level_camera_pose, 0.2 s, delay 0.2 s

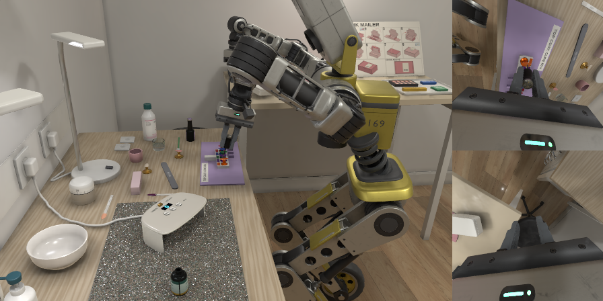R 42 395 1559, 0 100 0, -62 0 -78, 35. L 3 481 1098, -25 97 -2, -96 -26 -8, 18. Base. Camera 1314, 0 42 91, 100 0 0
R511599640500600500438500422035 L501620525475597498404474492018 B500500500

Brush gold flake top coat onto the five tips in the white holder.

L504619525475597498404475492000
